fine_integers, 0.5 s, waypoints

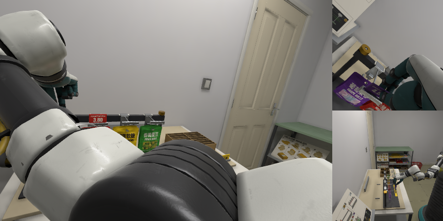R 736 -182 1089, 19 -25 -95, 88 -39 28, 0, tips 15 41 124, 23 53 126, 6 54 125, -11 43 56, -22 42 51. Base. Camera 280 -29 1230, 56 -80 -24, -79 -60 14
73595,-18186,108901,23858,15137,354,0,1477,4067,12388,2281,5302,12573,607,5401,12512,-1051,4296,5567,-2202,4202,5114,0,0,0

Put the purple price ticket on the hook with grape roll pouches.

73916,-17969,108413,24758,15652,-65,0,1790,5736,11705,2073,4235,12147,551,4745,12124,-1074,4325,5525,-2127,4111,5196,4,8,1
